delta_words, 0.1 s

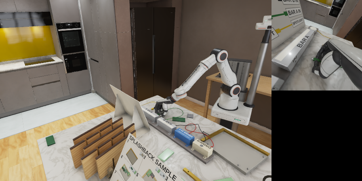R 171 798 1267, -28 94 -19, -58 0 82, 0, tips 25 50 153, 26 80 156, 9 62 102, -14 57 91, -30 56 82. Base. Camera 795, -2 40 92, 100 4 0

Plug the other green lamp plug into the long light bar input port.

R right 0t502517493i503485491m500500496r500500496l501501496 B500500500
